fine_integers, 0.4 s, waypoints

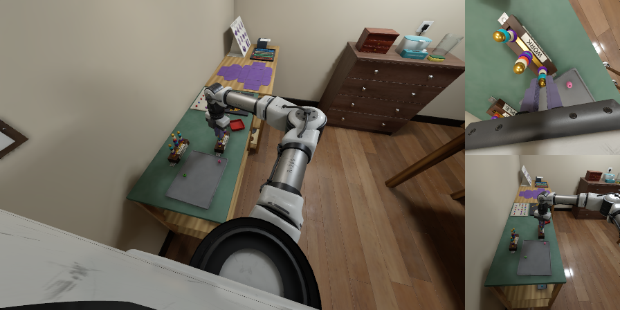R 769 228 112, 1 0 -100, -43 -90 0, 13. Base. Camera 243 19 662, 60 16 -79, 25 -97 0
76852,22780,11196,-30617,6993,-88,1345,0,0,0

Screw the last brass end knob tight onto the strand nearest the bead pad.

76848,22780,11647,-30535,7350,-81,2751,-15,7,0
